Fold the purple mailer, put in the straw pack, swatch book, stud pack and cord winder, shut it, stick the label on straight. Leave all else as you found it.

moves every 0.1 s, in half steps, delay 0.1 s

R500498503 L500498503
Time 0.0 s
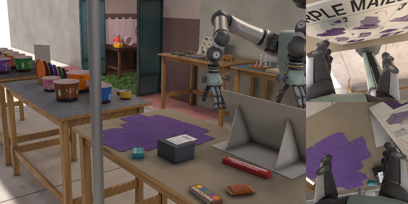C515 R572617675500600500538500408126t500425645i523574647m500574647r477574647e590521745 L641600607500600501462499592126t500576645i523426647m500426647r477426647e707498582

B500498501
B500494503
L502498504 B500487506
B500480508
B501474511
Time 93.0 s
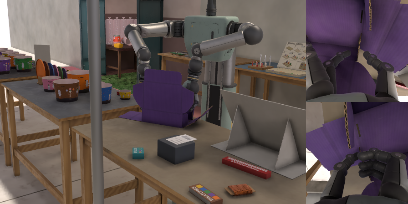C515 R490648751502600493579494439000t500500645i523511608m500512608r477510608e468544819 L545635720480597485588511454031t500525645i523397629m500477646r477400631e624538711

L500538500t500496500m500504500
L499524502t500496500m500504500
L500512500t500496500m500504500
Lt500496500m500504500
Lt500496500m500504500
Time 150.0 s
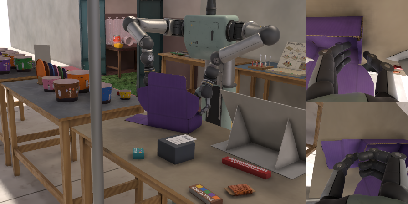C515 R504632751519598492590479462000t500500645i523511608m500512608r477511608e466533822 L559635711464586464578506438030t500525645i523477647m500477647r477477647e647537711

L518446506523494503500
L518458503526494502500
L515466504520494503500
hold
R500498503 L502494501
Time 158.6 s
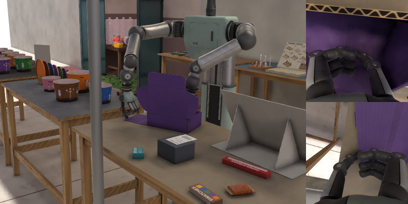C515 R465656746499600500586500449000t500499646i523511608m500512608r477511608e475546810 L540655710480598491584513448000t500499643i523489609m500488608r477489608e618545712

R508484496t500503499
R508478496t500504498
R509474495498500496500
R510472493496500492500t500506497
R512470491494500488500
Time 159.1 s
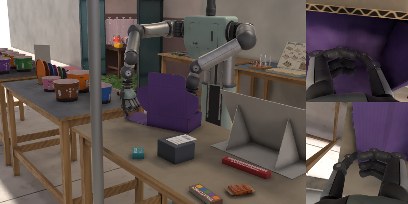C515 R466651745501600499586499449000t500495648i523511608m500512608r477511608e474543811 L540655710480598491584513448000t500499643i523489609m500488608r477489608e618545712

R515470491493500487500t500508496
R519470489491500485500t500509495
R521472486489500484500t500510495
R524478485491500483500t500511494
R524482485489498481500t500511494
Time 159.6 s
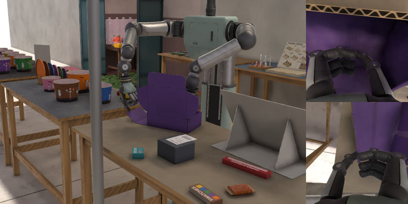C515 R468643744513599492585485449000t500496647i523511608m500512608r477511608e470540816 L540655710480598491584513448000t500499644i523489609m500488608r477489608e618545712

R515490491489498481500t500512494
R500500500491500483500
R481510511491500483500
R467516520489500484500t500501500 Lt500529510
R458528525491500485500t500495503
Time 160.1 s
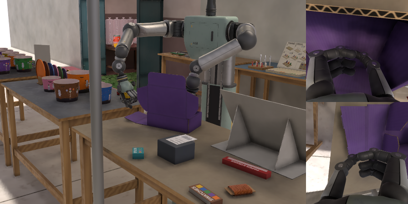C515 R468642744528595484581468452000t500507641i523511608m500512608r477511608e466542822 L540655710480598491584513448000t500498643i523489609m500488608r477489608e618545712

R463534522493500487500t500494503
R480524513t500495503
hold
Rt500498501
hold
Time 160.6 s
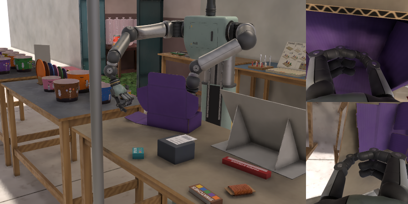C515 R461648748535591480579459453000t500501645i523511608m500512608r477511608e464548827 L540655710480598491584513448000t500498643i523489609m500488608r477489608e618545712

R501506498498500499500
R502536494496500495500
R506562489496500492500
R521550483
R531520479
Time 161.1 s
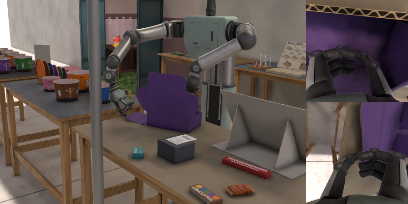C515 R462656747539589478577455454000t500500645i523511608m500512608r477511608e466553824 L540655710480598491584512448000t500498643i523489609m500488608r477489608e618545712

R537502481497500498500 Lt500530510
R540494488493500492500
R536464492493500490500e486482522
R539434495493500490500
R539428495 Lt500530509
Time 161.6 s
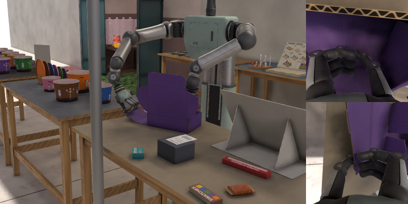C515 R472652743544586474574449456000t500500645i523511608m500512608r477511608e465554826 L540655710480598491584513448000t500499643i523489609m500488608r477489608e618545712

R538438496500500497500
R536440492 Lt500529509
R540444491t500502499
R557446486503500502500 Lt500528510
R574448479505500506500t500503498
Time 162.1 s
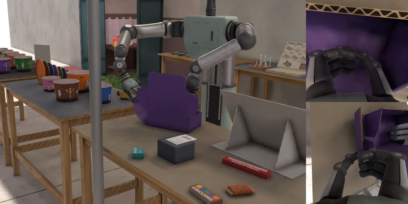C515 R482635742545585473573447457000t500498646i523511608m500512608r477511608e461546832 L540656710480598491584513448000t500499642i523489609m500488608r477489608e618545712

R591458467507500510500 Lt500527510
R596472458509500515500e530474438
R595488452511500516500t500502499e545476421 Lt500526511
R584500453509500515500
R557510466505500509500
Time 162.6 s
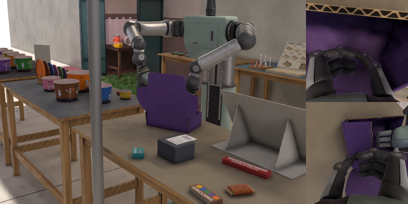C515 R505628733535591479578460453000t500500644i523511608m500512608r477511608e467539821 L540656710480598491584513448000t500499642i523489609m500488608r477489608e618545712

R529510482
R484504511498500496500 Lt500528511
R447496533493500490500t500501500
R426494544493500487500
R425496545494500488500 Lt500529511
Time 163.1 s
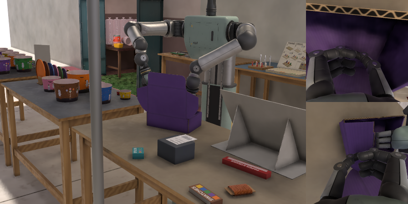C515 R503628734536591478578458454000t500501644i523511608m500512608r477511608e468540819 L540656710480598491584513448000t500498642i523489609m500488608r477489608e618545712

R425502545495500491500t500500501
R429510544496500495500t500500501
R427514545498500496500t500499500e483496542
R427510545495500496500e485496546
R433492547484498495500 Lt500529511
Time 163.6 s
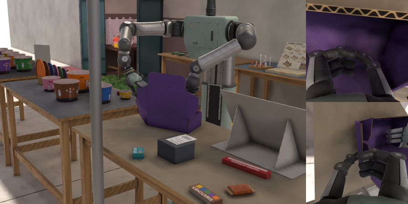C515 R483630746542587474575451456000t500501645i523511608m500512608r477511608e460541835 L540655710480598491584513448000t500498643i523489609m500488608r477489608e618545712

R446472547472496494500
R473448535466498494500
R498434519468498496500
R508456503481498498500
R505484496493500500500
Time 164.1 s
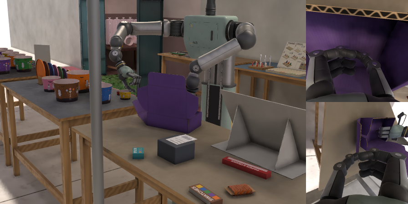C515 R474618755547576454573438471000t500500645i523511608m500512608r477511608e454541859 L540655710480598491584512448000t500499644i523489609m500488608r477489608e618545712

hold
hold
hold
hold
hold
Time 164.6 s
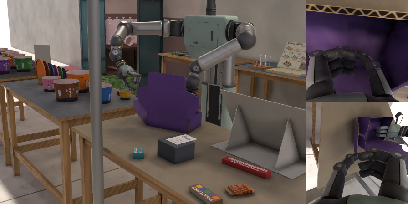C515 R474618755547575453573437472000t500500645i523511608m500512608r477511608e453541861 L540655710480598491584513448000t500499643i523489609m500488608r477489608e618545712

Lt500528510
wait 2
Rt500496502i500501504m500500504r500501504
Rt500478507i500509521m500509521r500509521
Rt500451507i500533537m500533537r500533537
Rt500439501i500549532m500549532r500549532
R501500498t500444494i500551516m500551516r500551515
Rt500463492m500532502
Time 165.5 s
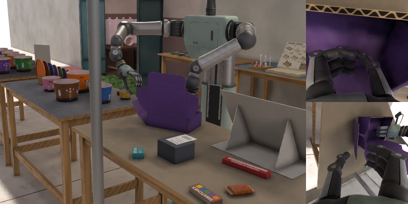C515 R474618755547575453573437472062t500461653i523541644m500541645r477541645e453541861 L540655710480598491584513448000t500499643i523489609m500488608r477489608e618545712

hold
R502500497i500504499m500504499r500505499
hold
R498506499498500499500t500502499i500497500m500497500r500497500
R492516501498498496500t500506499i500494500m500493500r500492500
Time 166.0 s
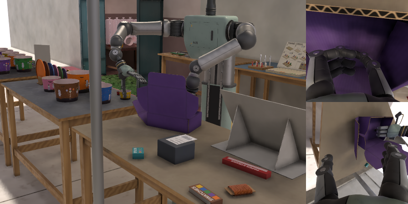C515 R474618755547575453573437472126t500425646i523573647m500573647r477574647e453541861 L540655710480598491584513448000t500499643i523489609m500488608r477489608e618545712

R485524503496498495500t500509500i500491500m500490500r500490500
R485526503496498495500t500510499i500490499m500490499r500490499
R485524503496500495500t500509499i500490499m500490499r500490499
R485526503496500495500t500507500i500490500m500490500r500490500
R485526503496500495500t500506500i500490500m500489500r500489500
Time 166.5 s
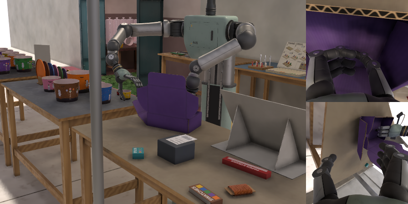C515 R470623756551572452570434475107t500436645i523561647m500561647r477561647e453545861 L540655710480598491584513448000t500499643i523489609m500488608r477489608e618545712

R486526502498500496500t500506500i500489500m500489500r500489500
R487524500498500496500t500507500i500489500m500489500r500489500
R488526499t500508499i500489500m500489500r500489500
R488526499498500499500t500509499i500488500m500488500r500488500
R488526499498498499500t500510500i500488500m500489500r500489500
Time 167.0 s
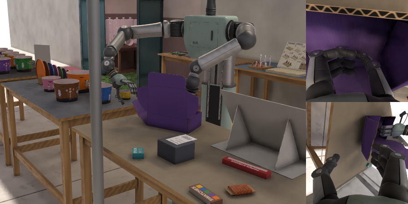C515 R466631757554568450567430477079t500446645i523544647m500543646r477543646e454549859 L540655710480598491584513448000t500499643i523489609m500488608r477489608e618545712

R494526498500500497500t500510500i500495500m500495500r500495500
R505524491t500510500i500495500m500496500r500496500
R513526487500500500500t500510500 Lt500528509
R515526487t500501500i500499500m500499500r500499500
R517524488t500508499i500494499m500494499r500494499
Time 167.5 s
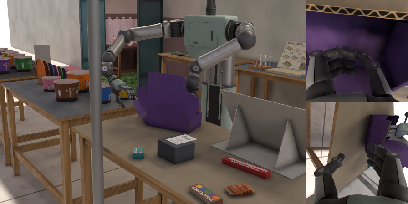C515 R465637756555567450566428478058t500458645i523534647m500533647r477533646e455553856 L540655710480598491584513448000t500499643i523489609m500488608r477489608e618545712

R516524489t500501500i500499500m500499500r500499500
R516520489t500505500
R519512489t500508499i500498500m500498500r500498500 Lt500527511
R520506487t500517497i500492499m500492499r500492499
R521504486t500501500i500502500m500502500r500501500 Lt500526511
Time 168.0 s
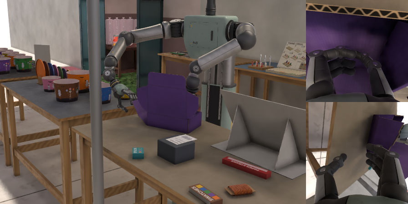C515 R469644753555567450566428478048t500466645i523531647m500530646r477531646e456557853 L540656710480598491584512448000t500499642i523489609m500488608r477489608e618545712

R521504486i500504500e500500487
R520504487
R516502489 Lt500527511
hold
hold
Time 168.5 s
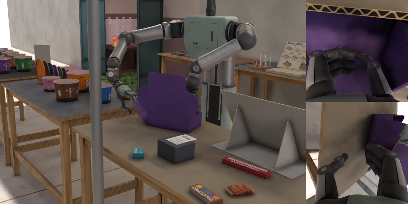C515 R474645750555567450566428478047t500468645i523532646m500532646r477531646e456557851 L540656710480598491584513448000t500498643i523489609m500488608r477489608e618545712

R503500500
hold
R515490494497500500500
R537474481496498499500
R550466471496498499500 Lt500528511
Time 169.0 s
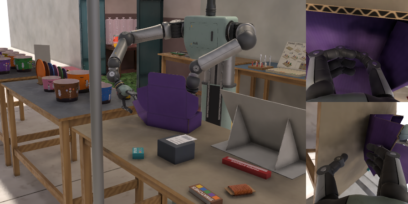C515 R476643749555566449566428479048t500467645i523532646m500532646r477531646e456557852 L540655710480598491584512448000t500498643i523489609m500488608r477489608e618545712

R552468469496500502500
R548474471498500503500
R546474470496500502500r500501500
R550480468495500504500
R560488461494500505500 Lt500528510
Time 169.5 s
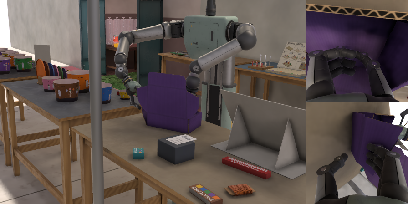C515 R489636741555565447567428482048t500467645i523532646m500532646r477532646e456556850 L540655710480598491584513448000t500498643i523489609m500488608r477489608e618545712

R565496459492500507500e508506470
R560504461495502509500
R554508479499504517500
R556510506505508526500i500502501
R549512518510512533500i500504501
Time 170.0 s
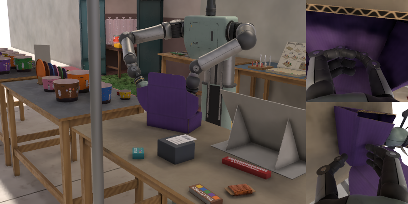C515 R504635734547568443574435483048t500467645i523529645m500532646r477532646e458557844 L540655710480598491584512448000t500498643i523489609m500488608r477489608e618545712

R532512507510514536500i500503501
R520512493512514537500i500502501
R515514491513516535500
R510512490513516535500i500501501e525476428
R509514492512516534500i500500501
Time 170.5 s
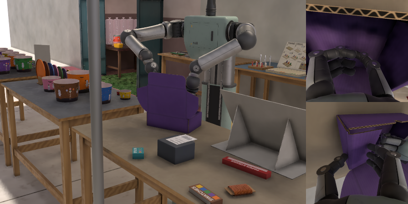C515 R510638735516583447587463467048t500467645i523534647m500532646r477532646e460554835 L540655710480598491584513448000t500498643i523489609m500488608r477489608e618545712

R507514490513516533500
R505516491514516531500i500498500
R502514494512512524500
R501508496506506512500i500497499 Lt500529510
Ri500497499
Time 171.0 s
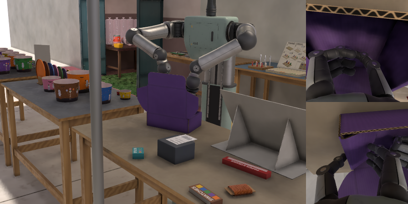C515 R511642733488588455588488454049t500466645i523534647m500532646r477532646e470550817 L540655710480598491584513448000t500498643i523489609m500488608r477489608e618545712

hold
hold
R496510499504504505500t500506499i500496499m500497500r500497500
R494518501505506509500
R494522501509506512500r500498500
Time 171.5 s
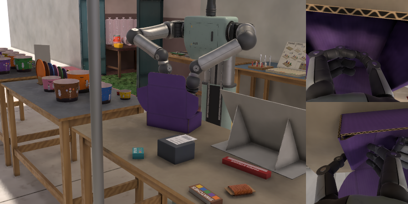C515 R510642733486589456588490453048t500466645i523534647m500532646r477532646e472550814 L540655710480598491584513448000t500499643i523489609m500488608r477489608e618545712

R496522499510506510500
R496522499511506509500
R496522499511506509500
R497522500511506509500t500503500i500496500m500497500r500497500
R497522500511506509500
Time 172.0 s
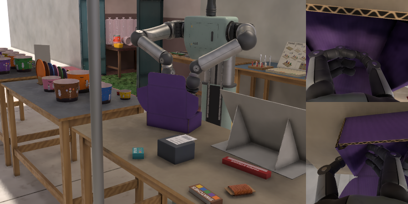C515 R509648734476591465585503447041t500471644i523532646m500529646r477530646e478552807 L540655710480598491584513448000t500498643i523489609m500488608r477489608e618545712

R497518500510504507500t500503500i500496500r500497500
Rt500503500i500496500m500498500r500497500
Ri500496500m500498500
R500500500t500502500i500496500m500497500r500498500 L500500500500500500500
Rt500502500i500496500r500498500 Lt500530510
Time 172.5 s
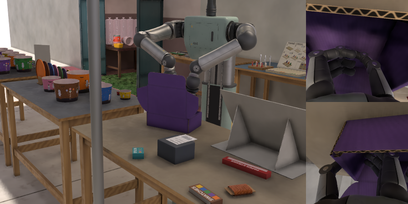C515 R508651734472591471583508446034t500475644i523528646m500526646r477526646e483554803 L540655710480598491584513448000t500498643i523489609m500488608r477489608e618545712

Rt500502500i500496500m500498500r500498500
Rt500502500i500496500m500498500r500498500 Lt500523506
Rt500504500i500496500m500497500r500498500
Rt500505499i500495499m500497499r500497499 Lt500521506
R500502500t500506498i500494499m500496499r500497499 L514518498t500519505
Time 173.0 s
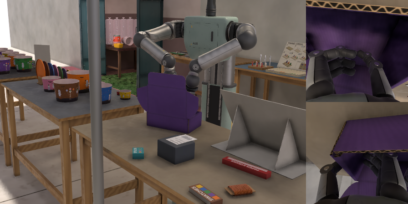C515 R508651734471591471583509446029t500477644i523526646m500523646r477523646e483554803 L539654710479597491584514448003t500509648i523489609m500488608r477489608e618545712

R497510500506502502500t500506498i500493499m500496499r500496499 L525534494498500493500t500517505
R494516501509504505500t500507498i500493499m500496499 L536550492497500490500t500516505
R496516499508502503500t500506499i500494499m500496499r500497500 L534548496t500516506
Rt500507499i500493499m500496500r500497500 L527542501t500517508
R493512502t500508498m500496500 Lt500519510
